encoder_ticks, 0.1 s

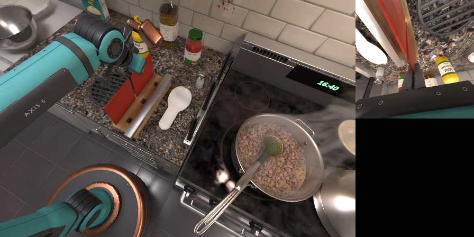R joints 5 -14 107 3 59 -5, 616 -37 1050, 48 0 -88, 1 100 0, 3. Camera 297 -329 1512, 40 15 -90, 45 -89 5
2101,1887,3263,2077,2716,1992,3

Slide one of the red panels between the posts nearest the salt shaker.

2102,1888,3257,2077,2722,1991,0
